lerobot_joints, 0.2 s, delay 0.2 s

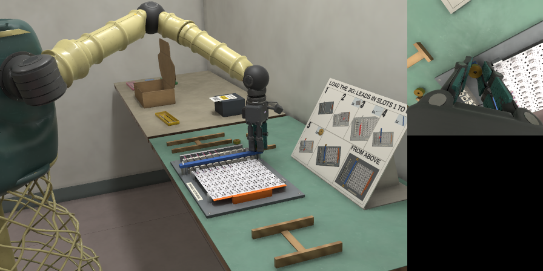R joints 105 -10 -66 105 -100 66 166, 611 -609 67, 0 0 -100, -97 -25 0, 24. Torso joints 603. Base. Camera -598 -1501 642, 68 65 -33, 67 -74 -7
{"j1.pos": 104.9, "j2.pos": -9.6, "j3.pos": -65.8, "j4.pos": 104.8, "j5.pos": -100.0, "j6.pos": 65.5, "j7.pos": 165.7, "grip.pos": 22, "t1.pos": 602.7, "forward.pos": 0.0, "left.pos": 0.0, "turn_left.pos": 0.0}

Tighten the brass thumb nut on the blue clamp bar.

{"j1.pos": 105.0, "j2.pos": -9.7, "j3.pos": -65.8, "j4.pos": 104.8, "j5.pos": -100.1, "j6.pos": 65.6, "j7.pos": 165.7, "grip.pos": 35, "t1.pos": 602.6, "forward.pos": 0.0, "left.pos": 0.0, "turn_left.pos": 0.0}
